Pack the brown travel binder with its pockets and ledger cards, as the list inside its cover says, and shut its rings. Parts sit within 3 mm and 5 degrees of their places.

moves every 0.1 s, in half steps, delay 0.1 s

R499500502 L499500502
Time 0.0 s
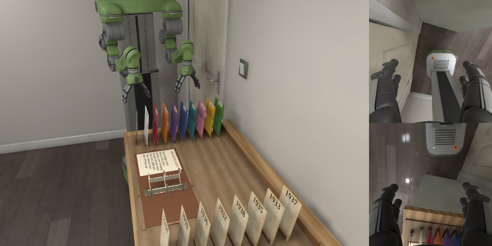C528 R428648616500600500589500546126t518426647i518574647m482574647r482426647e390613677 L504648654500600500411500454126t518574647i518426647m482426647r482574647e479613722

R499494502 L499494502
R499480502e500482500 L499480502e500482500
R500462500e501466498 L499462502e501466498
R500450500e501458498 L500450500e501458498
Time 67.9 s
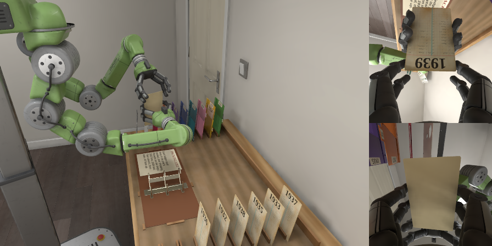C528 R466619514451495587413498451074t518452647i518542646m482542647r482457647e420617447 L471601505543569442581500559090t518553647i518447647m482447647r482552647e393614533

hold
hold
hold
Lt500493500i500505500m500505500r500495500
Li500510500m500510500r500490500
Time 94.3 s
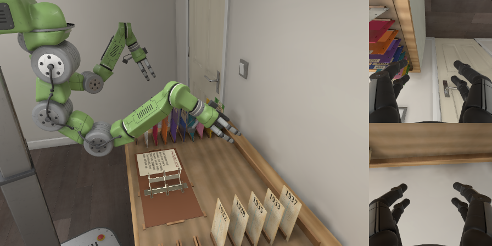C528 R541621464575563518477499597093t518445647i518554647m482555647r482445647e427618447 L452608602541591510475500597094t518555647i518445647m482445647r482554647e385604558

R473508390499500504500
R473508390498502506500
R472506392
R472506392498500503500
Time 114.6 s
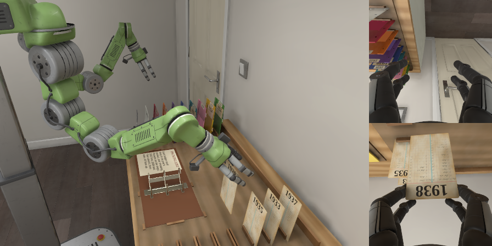C528 R542624415570570516478501597074t518453647i518543646m482540647r482459647e434613432 L452608602541591510475500597094t518555647i518445647m482445647r482554647e385604558

R486464606502498497500
R487468607502498497500
R487468607502498497500
R486470609502498497500
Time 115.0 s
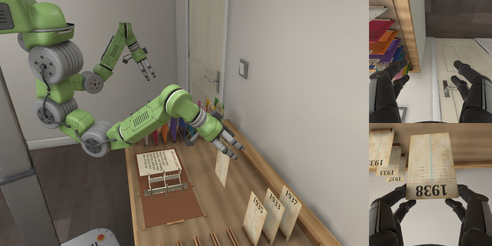C528 R539616437571568517477500597074t518453647i518543646m482540647r482459647e429613440 L452608602540591510475500597094t518555647i518445647m482445647r482554647e385604558

R486470609502500497500
R487470607502500497500
R488470606501498496500
R487472607501498496500
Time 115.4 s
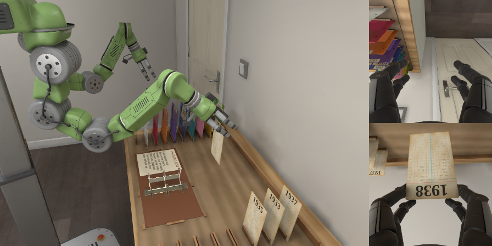C528 R537610460573566517477500597074t518453647i518543646m482540647r482459647e428612446 L452608603541591510475500597094t518555647i518445647m482445647r482554647e385604558

R487470607502498497500e512496532
R487470607502500497500e517492536
R487470607502500497500e517490538
R486468609503498495500e518486541
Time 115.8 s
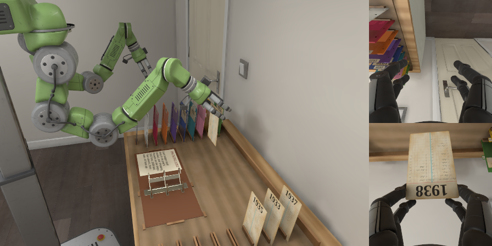C528 R534604482574564517477500597074t518453647i518543646m482540647r482459647e430611452 L452608603541591510475500597094t518555647i518445647m482445647r482554647e385604558

R487470607e520484545
R487470607501498496500e521480551
R488470606501500496500e519478554
R487470607502500497500e518478558
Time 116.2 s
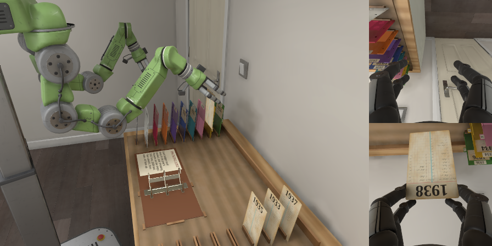C528 R532598505576562518477500597074t518453647i518543646m482540647r482459647e434607462 L452608603541591510475500597094t518555647i518445647m482445647r482554647e385604558

R487472607502498497500
R484476608502498497500
R481484606
R477492605
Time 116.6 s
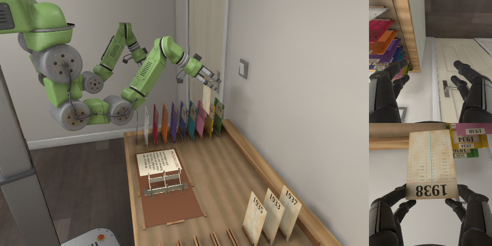C528 R530593528578560519477500597074t518453647i518543646m482540647r482459647e437602474 L452608603541591510475500597094t518555647i518445647m482445647r482554647e385604558

R477504601501500498500
R479520585
R483534568501498498500
R489548541
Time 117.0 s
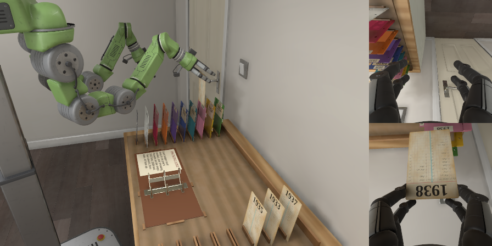C528 R526593549578560519477500597074t518453647i518543646m482540647r482459647e437597486 L452608603541591510475500597094t518555647i518445647m482445647r482554647e385604558

R498558521
R504560505i501497500
R506552499i501497500
R505538496i501497501
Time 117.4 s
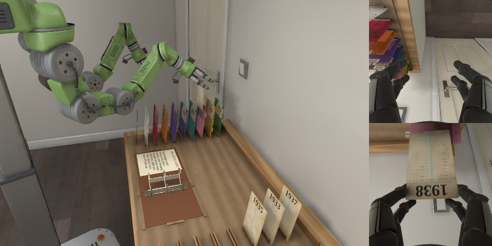C528 R525605556578559519476500597074t518453647i518543646m482540647r482459647e436600487 L452608603541591510475500597094t518555647i518445647m482445647r482554647e385604558

R502524497i501497501
R501508498i501497500
R498502499i501497500
Ri501497500
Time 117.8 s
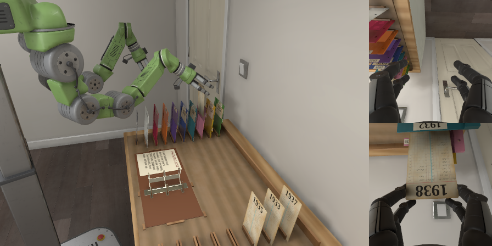C528 R526611556578559519476500597074t518453647i518543647m482540647r482459647e435603486 L452608603541591510475500597094t518555647i518445647m482445647r482554647e385604558

Ri501497500
Ri501497500
Ri501497500
R501498496
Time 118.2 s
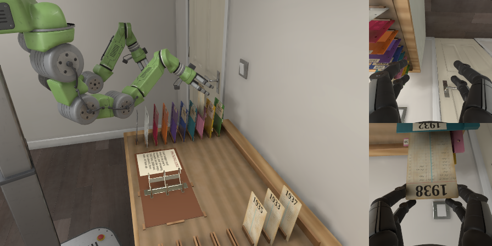C528 R526611556578559519476500597074t518453647i518543647m482540647r482459647e435603486 L452608603541591510475500597094t518555647i518445647m482445647r482554647e385604558

hold
R499498494
hold
hold
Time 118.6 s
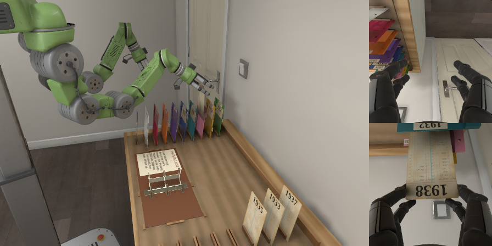C528 R526611556578559520476500597074t518453647i518543647m482540647r482459647e435603485 L452608603541591510475500597094t518555647i518445647m482445647r482554647e385604558

hold
R503500499500502500500
R506502502
R509506504501502498500
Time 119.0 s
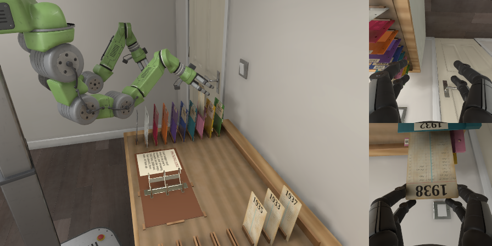C528 R527611556578559519477500597074t518453647i518543647m482540647r482459647e436603486 L452608603541591510475500597094t518555647i518445647m482445647r482554647e385604558

R512510503501502498500
R509516504501502498500
R505522503
R502528501
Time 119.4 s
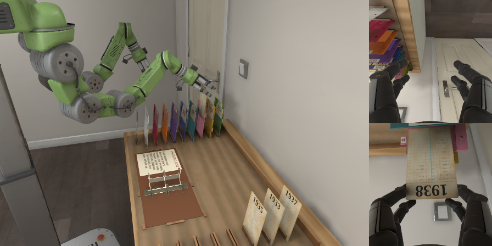C528 R529613557579559518478499598074t518453647i518543647m482540647r482459647e437602487 L452608603541591510475500597094t518555647i518445647m482445647r482554647e385604558

R498530499
R497536498
R497538498
R499536497
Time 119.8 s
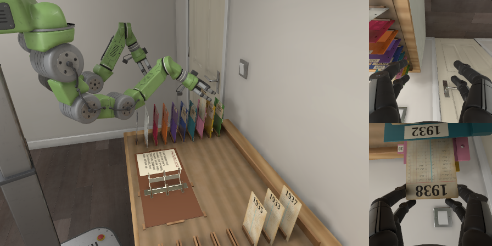C528 R529620558579558518478499598074t518453647i518543647m482540647r482459647e436605486 L452608603541591510475500597094t518555647i518445647m482445647r482554647e385604558

R499532497
R499524497
R499514497
R499506497
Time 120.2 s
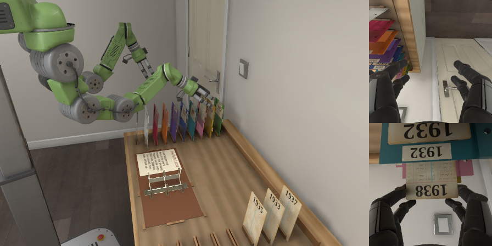C528 R529627558579558518478499598074t518453647i518543647m482540647r482459647e435607485 L452608603541591510475500597094t518555647i518445647m482445647r482554647e385604558

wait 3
Rt500501500i500498500
Rt500501500i500500501
Rt500499500i500501500m500501500r500499500
Rt500498500i500502500m500502500r500498500
Rt500497500i500502500m500503500r500497500
Rt500497500i500503500m500504500r500496500
